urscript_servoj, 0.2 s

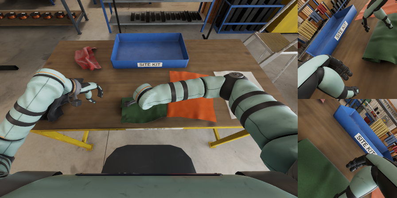R joints 69 24 -81 109 65 -112 135, 408 24 45, 0 -1 -100, 100 2 0, 76, tips 13 -5 105, 18 83 106, 3 84 106. L joints 13 51 -9 133 86 -103 52, 373 240 107, -11 -2 -99, -90 44 9, 24, tips 13 -21 104, 18 -57 105, 4 -58 105. Torso joints 303. Base. Head 0 55. Camera 99 2 556, 52 0 -86, 0 -100 0
servoj([1.2005, 0.4228, -1.4158, 1.9091, 1.1332, -1.9505, 2.3545]) # right
rq_move(14) # right
set_thumb([0.013, -0.005, 0.105]) # right
set_index([0.018, 0.083, 0.106]) # right
set_middle([0.003, 0.084, 0.106]) # right
servoj([0.2321, 0.8864, -0.1499, 2.3191, 1.4955, -1.7989, 0.9081]) # left
rq_move(178) # left
set_thumb([0.013, -0.021, 0.104]) # left
set_index([0.018, -0.057, 0.105]) # left
set_middle([0.004, -0.058, 0.105]) # left
set_torso([0.303])
set_base([0.000, 0.000, 0.0000])
set_head([0.0000, 0.9593])

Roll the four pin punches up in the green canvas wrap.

servoj([1.1943, 0.4212, -1.4204, 1.9035, 1.1201, -1.9409, 2.3508]) # right
rq_move(15) # right
set_middle([0.004, 0.084, 0.106]) # right
rq_move(179) # left
set_middle([0.003, -0.058, 0.105]) # left
set_base([0.000, 0.000, -0.0003])
